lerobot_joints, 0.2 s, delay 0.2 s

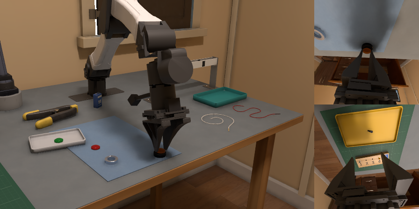R joints 1 25 74 81 89 -3, 399 -294 118, -1 2 -100, -7 100 2, 75. L joints 13 48 58 55 90 0, 553 184 27, 32 -7 -95, 22 98 0, 21. Camera 1096 -291 391, -72 61 -34, 64 77 3
{"right_j1.pos": 0.7, "right_j2.pos": 25.3, "right_j3.pos": 74.2, "right_j4.pos": 80.9, "right_j5.pos": 88.6, "right_j6.pos": -3.0, "right_grip.pos": 100, "left_j1.pos": 13.3, "left_j2.pos": 48.1, "left_j3.pos": 57.7, "left_j4.pos": 55.3, "left_j5.pos": 90.3, "left_j6.pos": 0.5, "left_grip.pos": 28}

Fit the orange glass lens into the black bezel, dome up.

{"right_j1.pos": 0.7, "right_j2.pos": 25.3, "right_j3.pos": 74.2, "right_j4.pos": 80.9, "right_j5.pos": 88.6, "right_j6.pos": -3.0, "right_grip.pos": 100, "left_j1.pos": 13.3, "left_j2.pos": 48.1, "left_j3.pos": 58.4, "left_j4.pos": 55.2, "left_j5.pos": 90.3, "left_j6.pos": 0.5, "left_grip.pos": 27}
